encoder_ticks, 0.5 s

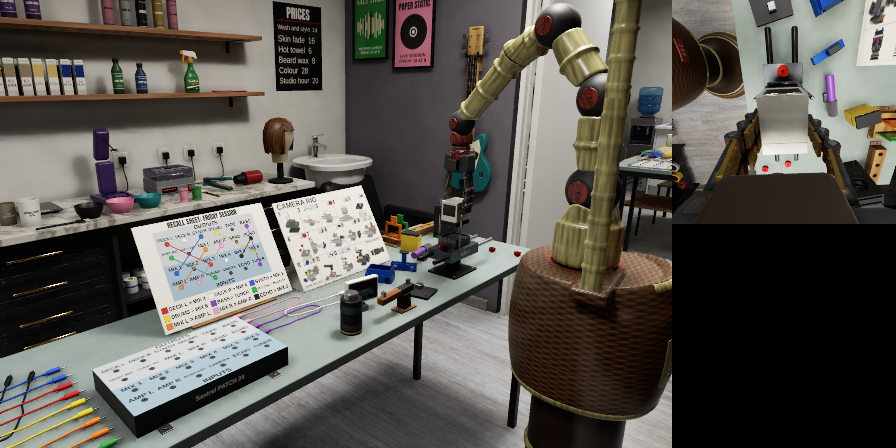R joints 21 2 28 105 0 46 -105, 480 -176 234, 0 0 -100, 99 -11 0, 59. Torso joints 242. Base. Camera -240 1340 629, 61 -74 -27, -77 -64 -1
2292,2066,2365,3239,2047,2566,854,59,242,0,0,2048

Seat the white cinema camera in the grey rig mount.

2291,2081,2381,3241,2049,2533,854,48,242,0,0,2048
